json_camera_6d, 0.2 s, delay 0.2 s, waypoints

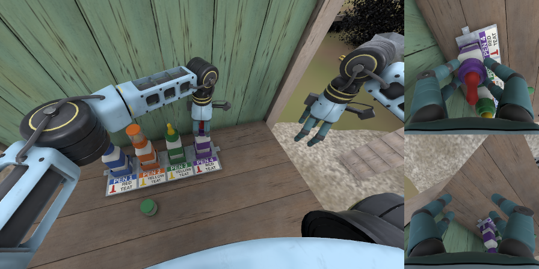R 328 -12 481, -1 61 79, -49 69 -54, 67, tips 19 -42 131, 19 42 131, -19 42 131, -19 -42 131. L 1 -24 575, 1 61 79, -7 79 -61, 39, tips 22 28 130, 19 -28 131, -19 -25 131, -19 28 131. Base. Camera 613, 0 -61 -79
{"right": {"position": [0.328, -0.012, 0.481], "rotation": [0.870, 0.392, -0.298, -0.493, 0.686, -0.535], "gripper": 0.067, "thumb": [0.019, -0.042, 0.131], "index": [0.019, 0.042, 0.131], "middle": [-0.019, 0.042, 0.131], "ring": [-0.019, -0.042, 0.131]}, "left": {"position": [0.001, -0.024, 0.575], "rotation": [0.997, 0.054, -0.050, -0.073, 0.789, -0.610], "gripper": 0.039, "thumb": [0.022, 0.028, 0.130], "index": [0.019, -0.028, 0.131], "middle": [-0.019, -0.025, 0.131], "ring": [-0.019, 0.028, 0.131]}, "base": [0.000, 0.000, 0.000]}

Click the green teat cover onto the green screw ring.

{"right": {"position": [0.328, -0.012, 0.480], "rotation": [0.870, 0.392, -0.298, -0.493, 0.687, -0.534], "gripper": 0.068, "thumb": [0.019, -0.042, 0.131], "index": [0.019, 0.042, 0.131], "middle": [-0.019, 0.042, 0.131], "ring": [-0.019, -0.042, 0.131]}, "left": {"position": [-0.005, -0.070, 0.502], "rotation": [0.997, 0.055, -0.054, -0.077, 0.789, -0.609], "gripper": 0.047, "thumb": [0.019, 0.032, 0.131], "index": [0.019, -0.031, 0.131], "middle": [-0.019, -0.031, 0.131], "ring": [-0.019, 0.032, 0.131]}, "base": [-0.001, 0.000, 0.001]}
